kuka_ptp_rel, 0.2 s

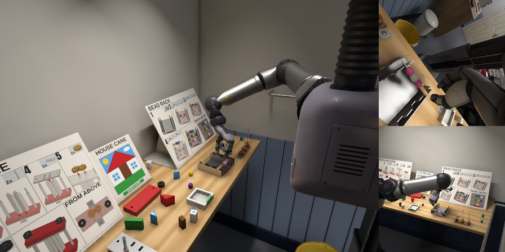R joints 124 71 34 102 122 80 23, 372 -285 93, 24 23 -95, -96 21 -19, 8, tips 13 24 104, 13 54 105, 5 36 61, -8 34 55. Torso joints 791. Base. Camera 148 480 522, 40 -84 -36, -91 -42 -2

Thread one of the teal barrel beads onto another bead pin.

PTP_REL {A1 1.66, A2 0.78, A3 -0.77, A4 -1.99, A5 -2.24, A6 3.63, A7 -2.42}
GRIP(24.0)
SET_thumb({thumb_x 0.1, thumb_y -6.4, thumb_z 0.0})
SET_index({index_x 0.1, index_y 7.0, index_z 0.0})
